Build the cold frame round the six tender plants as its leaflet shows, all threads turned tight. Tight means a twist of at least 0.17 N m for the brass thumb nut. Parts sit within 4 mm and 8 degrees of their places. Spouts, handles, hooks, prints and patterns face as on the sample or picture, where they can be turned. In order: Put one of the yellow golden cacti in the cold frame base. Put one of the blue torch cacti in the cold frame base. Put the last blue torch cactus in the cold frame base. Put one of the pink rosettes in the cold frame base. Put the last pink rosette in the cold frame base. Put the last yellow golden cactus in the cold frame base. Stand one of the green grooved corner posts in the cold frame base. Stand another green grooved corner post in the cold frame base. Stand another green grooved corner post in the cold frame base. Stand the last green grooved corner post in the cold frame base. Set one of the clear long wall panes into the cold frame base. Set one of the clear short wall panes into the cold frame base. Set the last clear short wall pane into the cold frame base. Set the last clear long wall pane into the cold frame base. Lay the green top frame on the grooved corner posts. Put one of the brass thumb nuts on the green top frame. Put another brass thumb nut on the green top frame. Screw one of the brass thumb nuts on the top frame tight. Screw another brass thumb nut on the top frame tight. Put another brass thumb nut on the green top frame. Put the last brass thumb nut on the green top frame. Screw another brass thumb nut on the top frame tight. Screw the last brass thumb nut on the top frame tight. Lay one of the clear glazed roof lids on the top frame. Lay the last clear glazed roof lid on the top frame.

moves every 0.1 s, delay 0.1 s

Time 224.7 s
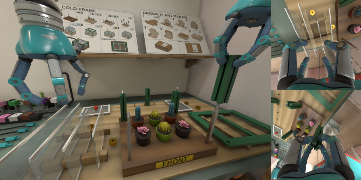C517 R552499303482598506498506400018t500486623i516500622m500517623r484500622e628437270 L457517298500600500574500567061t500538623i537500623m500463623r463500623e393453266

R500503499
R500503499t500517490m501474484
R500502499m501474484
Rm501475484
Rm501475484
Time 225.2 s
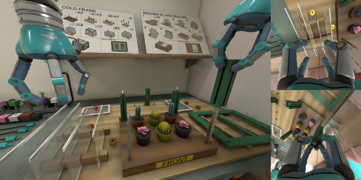C517 R552501303481598506498506400018t500486623i516500622m500517623r484500622e628438271 L457517298500600500574500567061t500538623i537500623m500463623r463500623e393453266

R501499499m501475484
Ri476500486m501475485
R500499499m501475485
Rm501475485
R500502499m501475484
R500507499m502475484
R500512499m502475484
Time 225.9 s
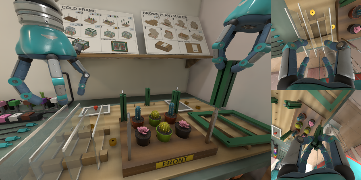C517 R552501303481598506498506400018t500486623i516500623m500517623r484500622e628438271 L457517298500600500574500567061t500538623i537500623m500463623r463500623e393453266

R500514499500499500500m502475485
R500518499m502475485
R500522498500500500500m502475484
R500527499m502475484e495503509
R500531499m502475484e494502511
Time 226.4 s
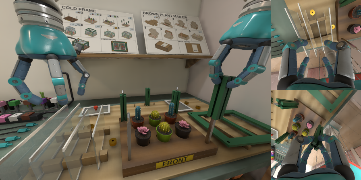C517 R552510303482598505499505400018t500486623i516500623m500517623r484500622e627440274 L457517298500600500574500567061t500538623i537500623m500463623r463500623e393453266

R500532499m502475484e494506513
R500531499m502475484
R500526499m502475484
R500519499m502475484
R500511499m502475485
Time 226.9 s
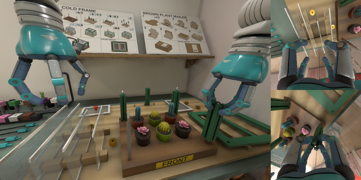C517 R552528302482598505498505400018t500486623i516500623m500517623r484500622e624443281 L457517298500600500574500567061t500538623i537500623m500463623r463500623e393453266

R500505499m502475485
Rm502475485
Rm502475484
R500499499i476500485m502475484
Rm502475485
Rm502475485
Rm502475485
Rm502475485
Rt500509496i487500494m501486494r512500495
Rt500501500i499500500m500499500r501500500
R500498499t500499500i501500500m500501500r499500500
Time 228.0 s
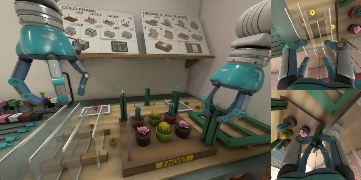C517 R552532303482598506498505400019t500485623i517500623m500518623r484500622e623445282 L457517298500600500574500567061t500538623i537500623m500463623r463500623e393453266

R500498500t500497500i502500500m500502500r498500500
R500493499t500497499i503500499m500503499r497500499
R500484499t500491499i508500499m500508499r492500499
R500475499t500491500i508500500r491500500
R501470500m500505500r494500501
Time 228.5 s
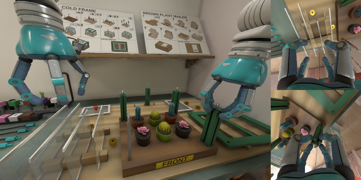C517 R552527302482598506498505400032t500478623i522500623m500523623r478500622e624444281 L457517298500600500574500567061t500538623i537500623m500463623r463500623e393453266

R501472504
R498478509
R490488518500500499500e486490511
R479499529501500499500e472490526
R469508538e462495536
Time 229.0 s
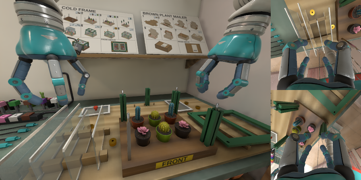C517 R549517309482598506498506400039t500473623i527500623m500526623r473500623e623440279 L457517298500600500574500567061t500538623i537500623m500463623r463500623e393453266

R464513544e456501539
R461515547501500500500
R460516547
R462516547502500500500
R465514549
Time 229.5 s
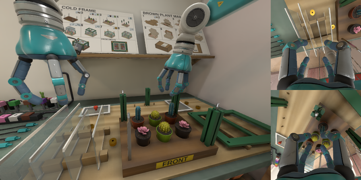C517 R529525333483598506499506400040t500473623i527500623m500526623r473500623e600442299 L457517298500600500574500567061t500538623i537500623m500463623r463500623e393453266

R470511553502500499500
R476507557504501498500
R485502559507501497500
R497495558509501495500
R504493550510501494500
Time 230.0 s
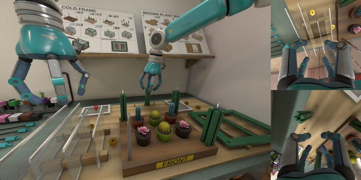C517 R515530363487598513499513401040t500473623i527500623m500526623r473500623e577454310 L457517298500600500574500567061t500538623i537500623m500463623r463500623e393453266

R504496539510501494500
R503500525507501495500
R501500511
R501500502502500499500
hold
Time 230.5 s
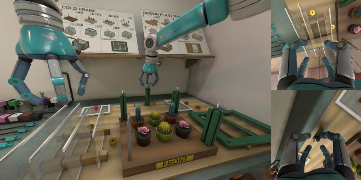C517 R517530378495597524499524403040t500473623i527500623m500526623r473500623e565460311 L457517298500600500574500567061t500538623i537500623m500463623r463500623e393453266

hold
hold
R500508500
R500516500
R500520499500500501500
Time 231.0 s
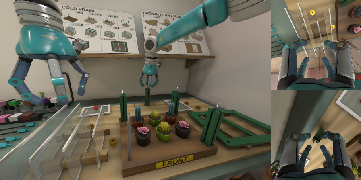C517 R517533378495597525499525403040t500473623i527500623m500526623r473500623e565461312 L457517298500600500574500567061t500538623i537500623m500463623r463500623e393453266

R501517500501501501500
R501510499
R500502499
hold
hold
Rt500504500i496500500m500497501r504500500
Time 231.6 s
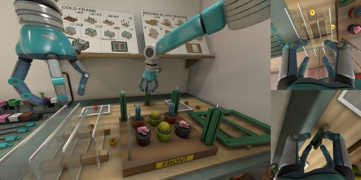C517 R517539378494597525498525403040t500473623i527500623m500526623r473500623e565465312 L457517298500600500574500567061t500538623i537500623m500463623r463500623e393453266

Rt500505500i495500500m500496501
Rt500505500r504500500
Rt500505500i495500500m500494500r504500500
Rt500505500i495500500m500494500r504500500
Rt500505500i495500500m500494500r504500500
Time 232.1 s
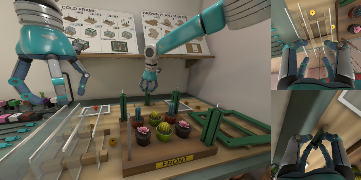C517 R517539378494597525498525403030t500479623i522500623m500522624r478500623e565465312 L457517298500600500574500567061t500538623i537500623m500463623r463500623e393453266

Rt500505500i495500500m500494500r505500500
Rt500501500i495500500m500498499r505500500
Rt500500499i500500499m500499499r505500500
Ri500500499r505500500
Rt500507498i492500497m500491497r505500498
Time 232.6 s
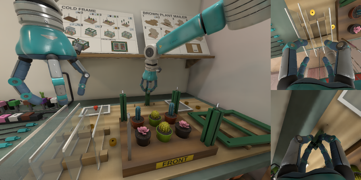C517 R517539378494597525498525403023t500482624i519500624m500519624r484500624e565465312 L457517298500600500574500567061t500538623i537500623m500463623r463500623e393453266

Rt500513495i482500492m500482492r513500493
R500497499t500515493i478500489m500479489r517500489
R500489499
R501480498r516500491
R502477490e508479497
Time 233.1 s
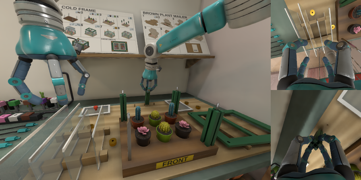C517 R517538378494597525498525403018t500485623i517500623m500517623r486500622e565464312 L457517298500600500574500567061t500538623i537500623m500463623r463500623e393453266

R504480479m501479488r517500490e515473495
R508485465499499500500t500515492i477500487m501477487r519500489
R509489454t500516491i475500485m501475485r521500487
R502483447t500517490i474500484m501474484r523500486
R494476442499500500500m501474484
